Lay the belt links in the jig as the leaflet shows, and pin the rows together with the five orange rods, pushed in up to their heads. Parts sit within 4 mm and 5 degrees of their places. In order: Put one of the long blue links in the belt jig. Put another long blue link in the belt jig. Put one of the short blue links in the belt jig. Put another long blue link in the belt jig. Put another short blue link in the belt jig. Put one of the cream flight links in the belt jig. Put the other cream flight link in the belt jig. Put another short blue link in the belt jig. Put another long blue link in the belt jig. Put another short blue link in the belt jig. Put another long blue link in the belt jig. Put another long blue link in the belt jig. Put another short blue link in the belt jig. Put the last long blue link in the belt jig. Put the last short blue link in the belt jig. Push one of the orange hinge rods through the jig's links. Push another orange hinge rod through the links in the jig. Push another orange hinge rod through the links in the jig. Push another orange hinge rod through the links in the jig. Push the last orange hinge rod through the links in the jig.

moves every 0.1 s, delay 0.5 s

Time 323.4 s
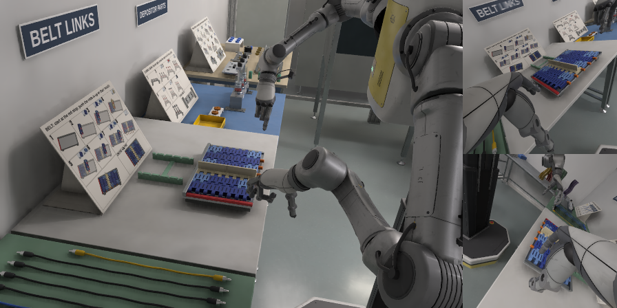C529 R540650581500600500482500402039t512513634i516588635m507547580r489543571e608548629 L536654461504597525585510448104t509510633i526390635m507387635r489456571e575607348

done
